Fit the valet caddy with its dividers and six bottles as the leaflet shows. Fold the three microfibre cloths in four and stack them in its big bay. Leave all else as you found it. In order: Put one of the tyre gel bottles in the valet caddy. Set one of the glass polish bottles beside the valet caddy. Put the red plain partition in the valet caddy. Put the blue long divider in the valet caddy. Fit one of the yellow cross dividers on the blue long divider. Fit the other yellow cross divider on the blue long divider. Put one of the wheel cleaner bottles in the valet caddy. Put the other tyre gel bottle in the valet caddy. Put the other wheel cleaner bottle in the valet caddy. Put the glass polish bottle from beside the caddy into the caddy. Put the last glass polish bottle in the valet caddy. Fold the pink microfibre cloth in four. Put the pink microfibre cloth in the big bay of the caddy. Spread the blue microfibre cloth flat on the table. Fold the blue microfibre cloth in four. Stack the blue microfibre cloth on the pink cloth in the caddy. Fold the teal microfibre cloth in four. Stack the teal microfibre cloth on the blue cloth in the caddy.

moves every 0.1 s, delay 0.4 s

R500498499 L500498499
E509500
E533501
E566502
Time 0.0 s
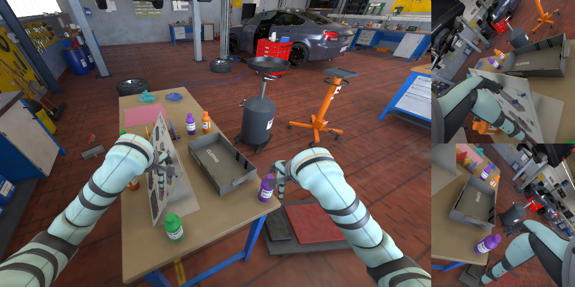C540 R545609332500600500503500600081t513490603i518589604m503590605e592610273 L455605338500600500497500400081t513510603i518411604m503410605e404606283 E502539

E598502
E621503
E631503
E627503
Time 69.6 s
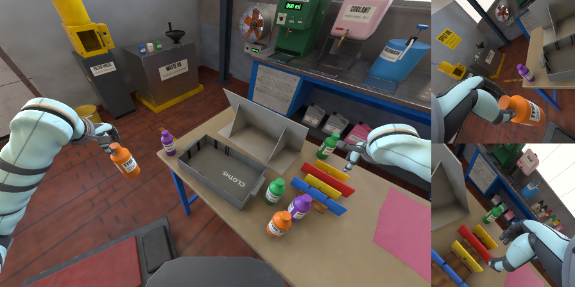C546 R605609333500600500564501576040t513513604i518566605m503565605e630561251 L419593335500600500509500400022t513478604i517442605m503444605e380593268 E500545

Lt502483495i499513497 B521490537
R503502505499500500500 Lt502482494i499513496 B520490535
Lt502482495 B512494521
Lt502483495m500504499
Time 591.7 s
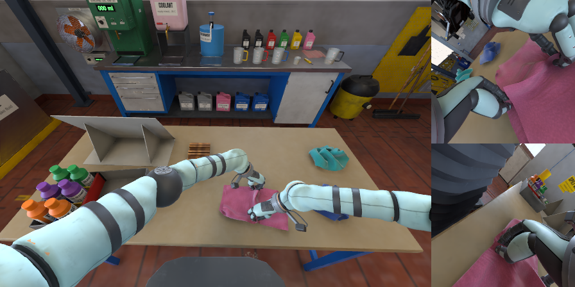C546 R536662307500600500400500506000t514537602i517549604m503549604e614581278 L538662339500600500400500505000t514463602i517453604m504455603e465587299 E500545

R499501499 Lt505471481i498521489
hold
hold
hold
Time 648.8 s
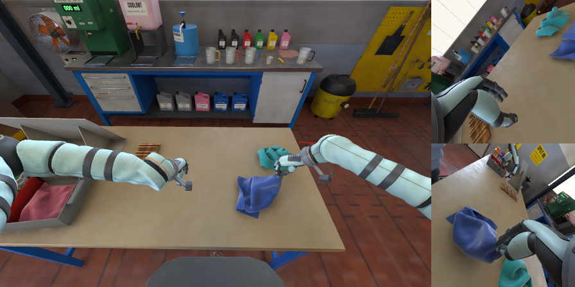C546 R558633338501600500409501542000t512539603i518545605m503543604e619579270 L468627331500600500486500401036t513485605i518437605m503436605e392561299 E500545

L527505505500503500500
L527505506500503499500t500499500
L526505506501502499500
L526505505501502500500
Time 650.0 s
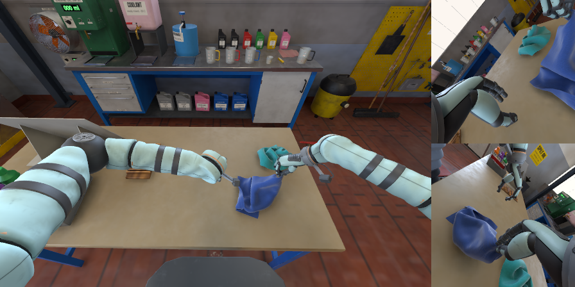C546 R558633337501600500409501542000t512539603i518545605m503543604e619579269 L502636339500600500476500403035t513484605i518437605m503437605e423571310 E500545

L522514504
L520516504500502500500
L518518503500502500500
L516520502
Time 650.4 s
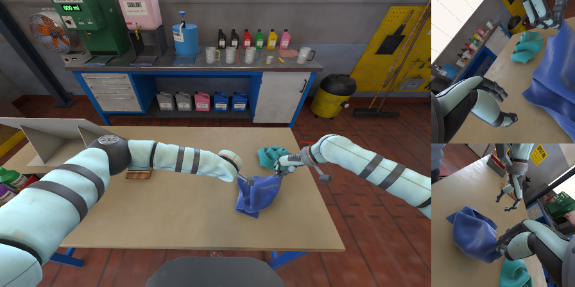C546 R558633337501600500409501542000t512539603i518545605m503543604e619579269 L514640342500600500473500404035t513484605i518437605m503437605e435574311 E500545

L510521500501501499500
L505519499e512509494
L501515499
L499510499
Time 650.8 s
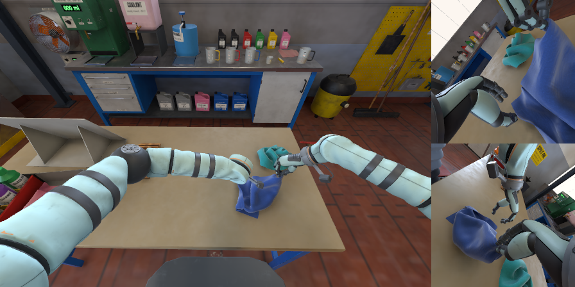C546 R558633337501600500409501542000t512539603i518545605m503543604e619579269 L524649344500600499470499405034t513484605i518437605m503437605e448580307 E500545

L499505499
hold
hold
hold
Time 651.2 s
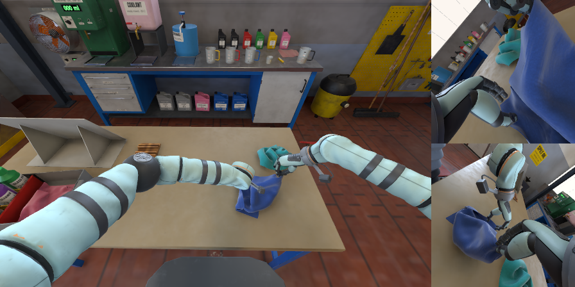C546 R558632337500600500409501542000t512539603i518545605m503543604e619579269 L526657344500600500469500405034t513484605i518437605m503437605e451584305 E500545

L498500499
L498502499
L497503499
L497504499
L497503499500500501500
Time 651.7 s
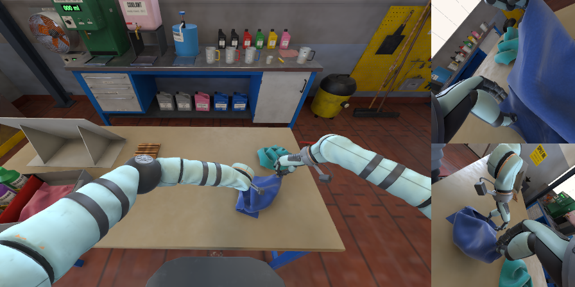C546 R558633337500600500409501542000t512539603i518545605m503543604e619579269 L526657344500600500469500405034t513484605i518437605m503437605e451584305 E500545

L498501498
hold
L499499499
hold
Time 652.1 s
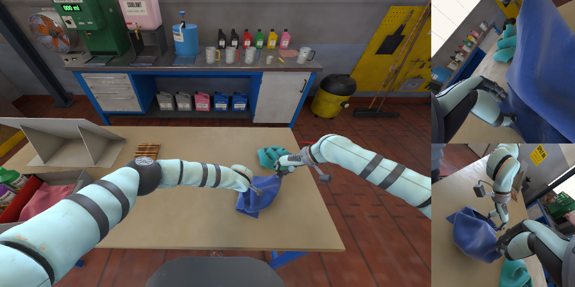C546 R558633337500600500409501542000t512539603i518545605m503543604e619579269 L525660344500600500469500405034t513484605i518437605m503437605e452585304 E500545

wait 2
L499499499
L499500499
L499501499
L499501499
L499501499
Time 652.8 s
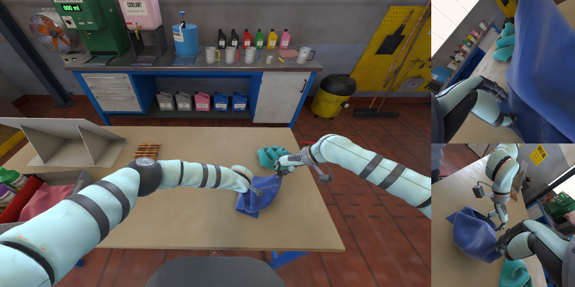C546 R558633337500600500409501542000t512539603i518545605m503543604e619579269 L525660344499600500469500405034t513484605i518437605m503437605e452586304 E500545

hold
hold
L499501498t500497500i500502500m500502500
Lt501489498i500507499m500503499
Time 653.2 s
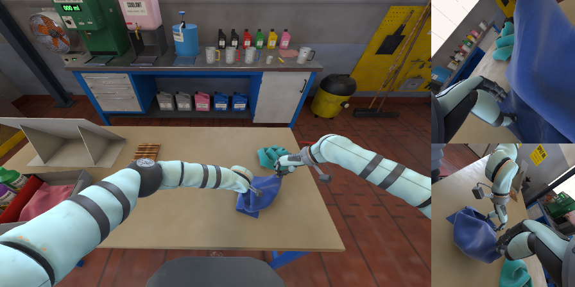C546 R558632337500600500409501542000t512539603i518545605m503543604e619579270 L525661345499600500469500405034t513484605i518438605m503438605e452586304 E500545

Lt502479495i500514497m500507498
Lt503473491i499518495m500509497
Li499514496m500508498
Lt501491497i500507498
L499499499t500499501i500503500m500502501
L499500499t499502502i500501501m500500502
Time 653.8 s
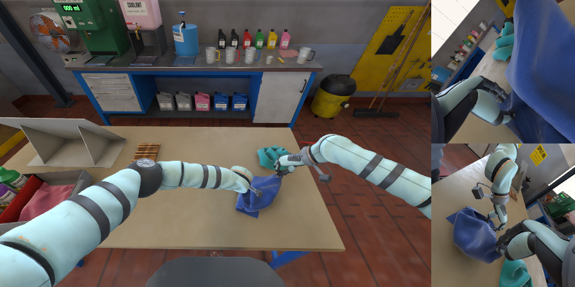C546 R558633338500600500409501542000t512539603i518545605m503543604e619579270 L525661344500600500469500405020t513475603i518444604m503441604e452586304 E500545

L499501499t499504503
Lt499505502i500500501
Lm500500501
Lt500505502i500498501m500499501
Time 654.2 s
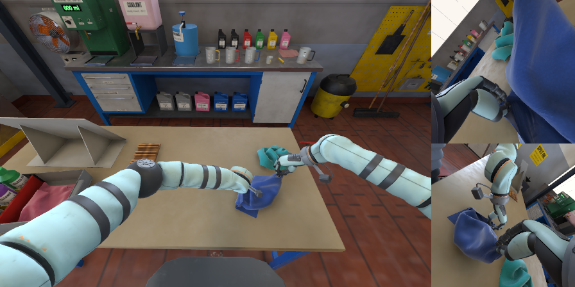C546 R558632337500600500409501542000t512539603i518545605m503543604e619579270 L525662344500600500469500405001t514463600i517451603m503449603e452586304 E500545

Lt499507502i500495501m500497501
L498500498t499509502i501493501m500495501
Li501493501
L499501499t500508501i501494501m500496501
Lt500503501i500499501m500500501
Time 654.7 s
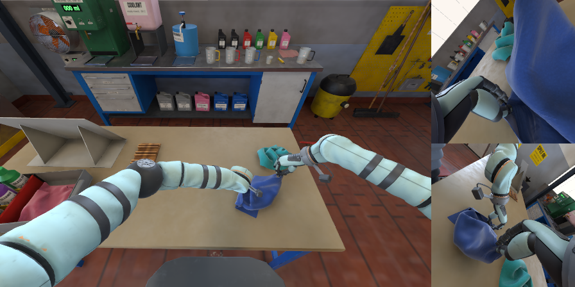C546 R558633338500600500409501542000t512539603i518545605m503543604e619579270 L525661345500600500469500405005t513469603i517452604m503449604e452586304 E500545

Lt501495499i500501500m500501500
L499501499t502485496i499507498m500504499
Lt503476491i499513495m500507497
Lt503477489i499514494m500507497
Lt503477487i500516493m501508497
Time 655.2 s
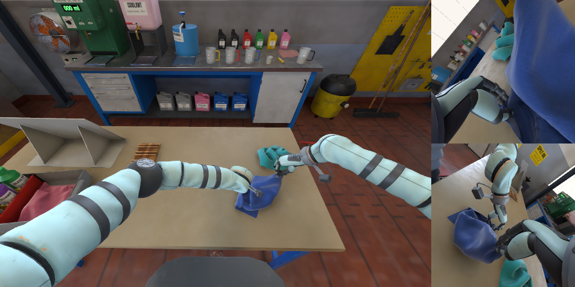C546 R558632338500600500409501542000t512539603i518545605m503543604e619579270 L525661345500600500469500405016t512475604i518446605m503446605e452586304 E500545

hold
L499501499t502479488
Lt502483492i494510497m500505499
Lt501489495i493505498m500504499
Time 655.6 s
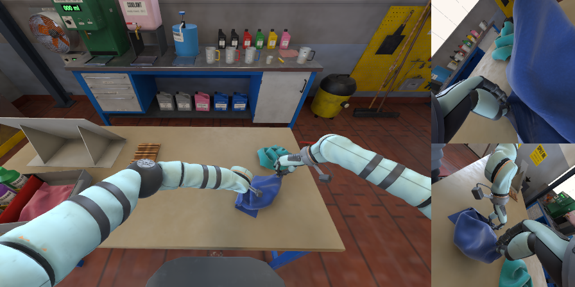C546 R558633337500600500409501542000t512539603i518545605m503543604e619579270 L525662344500600500469500405000t514463601i517451603m503452603e452587304 E500545

Lt501488495i494506498
Li496509497m500505499
Lt504485492i498511495m500507498
Lt506476485i498517491m500510496
